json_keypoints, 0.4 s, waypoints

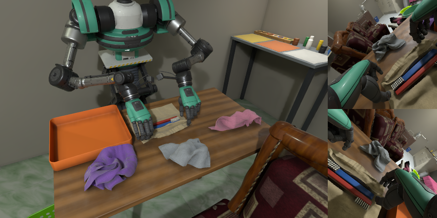R 583 -128 28, 3 1 -100, 99 11 3, 36, tips 15 21 125, 21 72 126, 4 72 125, -13 73 122, -27 75 109. L 581 58 29, 1 -1 -100, -99 15 -1, 36, tips 15 -10 124, 15 -80 125, 6 -43 75, -10 -40 66, -22 -39 59. Base. Camera 1140 -333 541, -73 38 -56, 46 89 1
{"right": {"points": [579.4, -128.3, 148.2, 554.9, -130.9, 27.5, 610.4, -124.5, 29.0], "thumb": [15.2, 21.3, 124.6], "index": [21.2, 72.3, 125.7], "middle": [4.0, 72.2, 125.4], "ring": [-12.5, 73.1, 121.7], "little": [-27.4, 75.1, 109.3]}, "left": {"points": [579.9, 60.0, 149.4, 553.6, 62.4, 29.0, 609.3, 54.1, 29.8], "thumb": [15.0, -10.4, 124.1], "index": [15.0, -80.0, 125.2], "middle": [5.9, -43.3, 74.6], "ring": [-9.7, -40.2, 65.7], "little": [-21.5, -38.9, 59.3]}, "base": [0.0, 0.0, 0.000]}

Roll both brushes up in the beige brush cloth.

{"right": {"points": [581.7, -128.2, 146.2, 552.7, -132.5, 25.9, 612.9, -126.1, 26.4], "thumb": [15.1, 19.4, 124.6], "index": [21.2, 73.9, 125.7], "middle": [4.0, 74.2, 125.6], "ring": [-12.5, 74.7, 121.7], "little": [-27.4, 76.5, 109.3]}, "left": {"points": [581.0, 59.5, 147.2, 557.8, 61.4, 27.2, 604.1, 55.2, 27.3], "thumb": [14.8, -17.2, 124.1], "index": [14.9, -73.7, 125.2], "middle": [5.9, -43.3, 74.7], "ring": [-9.6, -40.3, 66.0], "little": [-20.8, -38.9, 59.6]}}
